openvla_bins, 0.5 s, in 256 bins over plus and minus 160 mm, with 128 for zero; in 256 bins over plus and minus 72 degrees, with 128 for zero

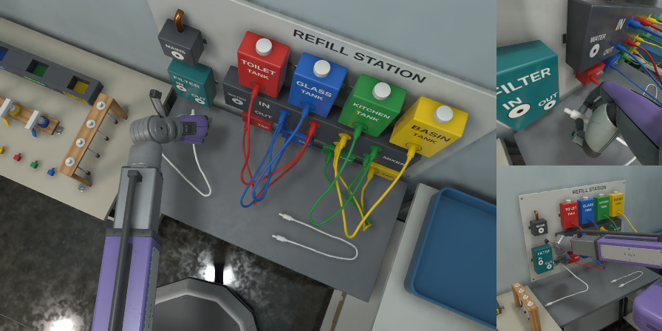R -155 -125 1155, -19 -16 97, 98 -1 19, 0, tips 16 37 104, 19 58 103, 7 33 70, -8 29 64, -17 31 56. Base. Camera 2017, -1 -25 -97

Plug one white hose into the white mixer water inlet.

193 127 87 124 138 164 0 128 128 128 128 128 128 128 128 128 128 128 128 128 128 128 128 128 128
